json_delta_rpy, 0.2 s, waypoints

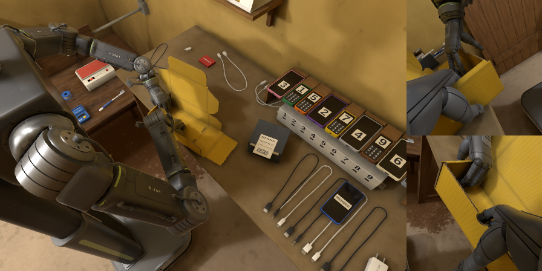R 348 -14 873, -17 -6 -98, 84 52 -18, 81, tips 13 -11 103, 18 89 104, 1 98 103, -11 90 102, -23 88 86. L 380 117 866, -20 -12 -97, -4 99 -12, 3, tips 13 -31 103, 15 -48 104, 3 -46 104, -10 -45 100, -23 -44 92. Base. Camera 167 -533 1668, 29 46 -84, 77 -64 -9

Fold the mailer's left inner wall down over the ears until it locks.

{"right": {"position": {"x": -12.5, "y": 1.1, "z": -8.2}, "rotation": {"roll": -1.1, "pitch": 2.1, "yaw": -3.8}, "grip": 0.98, "thumb": {"thumb_x": -0.1, "thumb_y": 0.5, "thumb_z": 0.6}, "index": {"index_x": -0.1, "index_y": -0.2, "index_z": 0.1}, "middle": {"middle_x": 1.5, "middle_y": -5.4, "middle_z": 3.4}, "ring": {"ring_x": -0.4, "ring_y": 0.6, "ring_z": -0.4}, "little": {"little_x": 0.1, "little_y": 0.2, "little_z": 0.0}}, "left": {"position": {"x": 1.2, "y": -0.1, "z": 2.7}, "rotation": {"roll": 0.0, "pitch": 0.1, "yaw": 0.0}, "grip": 0.00, "thumb": {"thumb_x": 1.9, "thumb_y": -30.0, "thumb_z": -17.0}, "index": {"index_x": 2.0, "index_y": 17.0, "index_z": -7.6}, "middle": {"middle_x": 0.9, "middle_y": 10.1, "middle_z": -5.2}, "ring": {"ring_x": 0.2, "ring_y": -0.4, "ring_z": 0.1}, "little": {"little_x": 0.2, "little_y": 0.0, "little_z": 0.0}}}
